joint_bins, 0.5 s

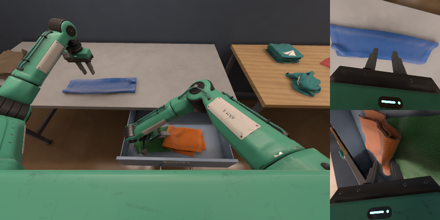R joints 73 -14 -127 80 75 -112 98, 429 -5 715, 21 -80 -56, 1 57 -82, 28. L joints 66 44 -47 74 65 -109 19, 691 420 958, 0 0 -100, 0 100 0, 34. Torso joints 609. Base. Head 0 54. Camera 129 3 1390, 58 0 -81, 0 -100 0

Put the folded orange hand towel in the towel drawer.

148 131 148 154 140 133 141 66 128 128 128 128 128 128 128 78 129 128 128 128 128 128
